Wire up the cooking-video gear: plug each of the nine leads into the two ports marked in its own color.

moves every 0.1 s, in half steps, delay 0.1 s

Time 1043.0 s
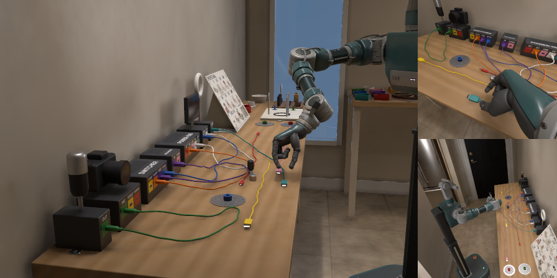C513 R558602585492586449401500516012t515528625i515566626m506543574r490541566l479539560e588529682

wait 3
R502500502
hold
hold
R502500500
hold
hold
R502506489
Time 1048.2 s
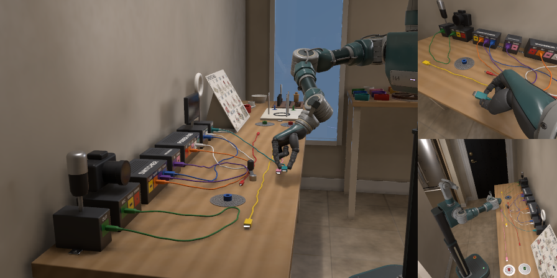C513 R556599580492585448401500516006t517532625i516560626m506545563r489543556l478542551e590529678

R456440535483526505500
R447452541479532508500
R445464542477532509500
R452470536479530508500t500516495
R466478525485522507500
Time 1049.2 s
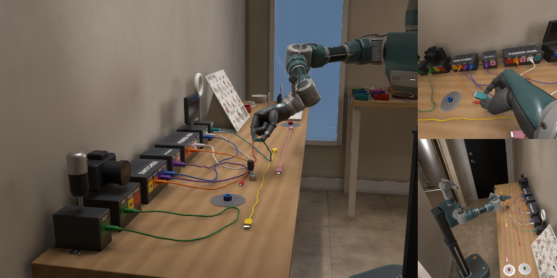C513 R538581592466570438412499548005t516532625i516560626m506545563r489543556l478542551e586525688

hold
hold
B501501499
B504504495
B510510488
B519518478
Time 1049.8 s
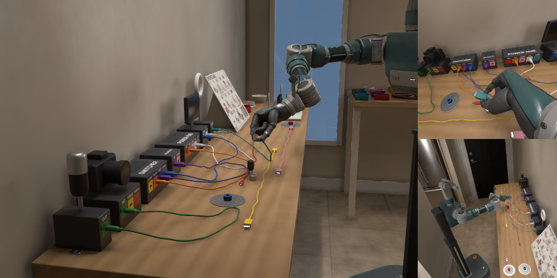C513 R537581592465570438413499549005t516532625i516560626m506545563r489543556l478542551e586526688

R501500496 B527526468
B535532460
B541537453
B546541447
B550545442
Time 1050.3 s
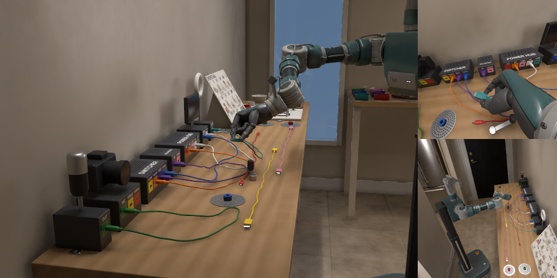C513 R519581593457570443420499560005t516532625i516560626m506545563r489543556l478542551e581526683

B553547438
B555548437
B555548437
B554548438
B551546441
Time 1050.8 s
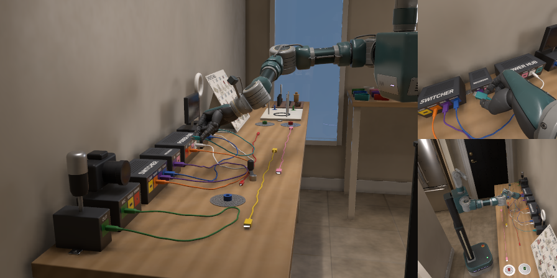C513 R489581602446570454434499576005t516532625i516560626m506545563r489543556l478542551e569526676

B547542445
B542538451
B536533457
B529527465
B521520474
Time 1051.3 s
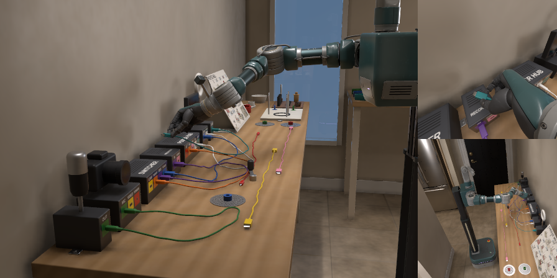C513 R467581614438570464449499586005t516532625i516560626m506545563r489543556l478542551e558525673

B514513484
B506506493
hold
hold
hold
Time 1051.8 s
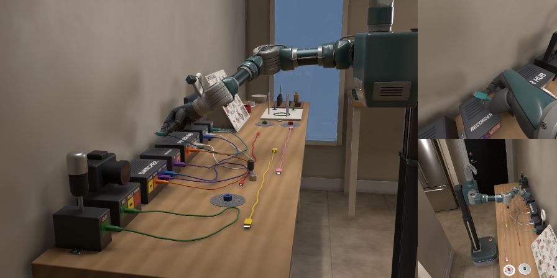C513 R462581617437570466452499588005t516532625i516560626m506545563r489543556l478542551e555525673

hold
hold
hold
hold
hold
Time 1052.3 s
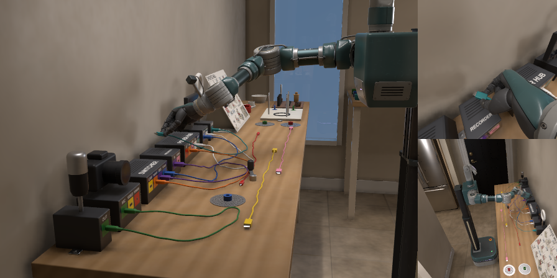C513 R462581617437570466452499588005t516532625i516560626m506545563r489543556l478542551e555526672

hold
R516500497t502516495
R532500496500502500500
R558502493502506498500
R580502490502508498500
R602506488502510498500t502517494i503484494
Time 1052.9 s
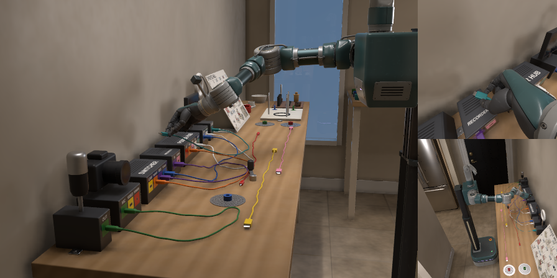C513 R468581617437570468454499589005t516532625i516560626m506545563r489543556l478542551e555525674

R616506489502512498500t502520493i503481493
R622508490504514497500t503523491i504478491
R619508495504514497500t503526490i505475489e501492504
R605512514502518498500t503528488i505472487e498468500
R589514537500522500500t503531486i506470485
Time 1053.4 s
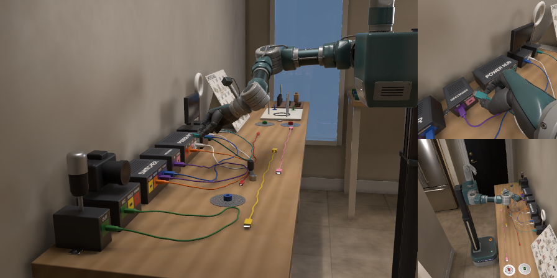C513 R495583616435572475463498593005t517533624i516560626m506545563r489543556l478542551e557525678

R573518567500528502500
R559522590500532502500
R547516605502534498500
R542514608504534491500
R535506605503536483500
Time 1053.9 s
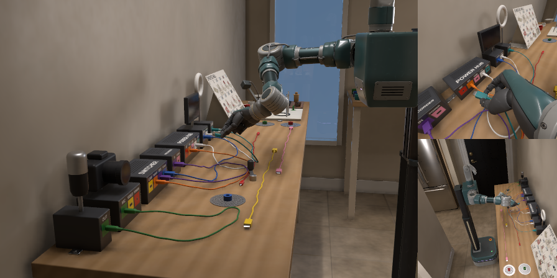C513 R512587634431572491486498599004t517533624i516560626m506545563r489543556l478542551e561525686

R526502601502534477500
R506496593502532477500
R483494581500528480500t501523491i504476490
R455492562499524486500t500515495i502484494r500501499l500501499
R436492547500520490500t500514496
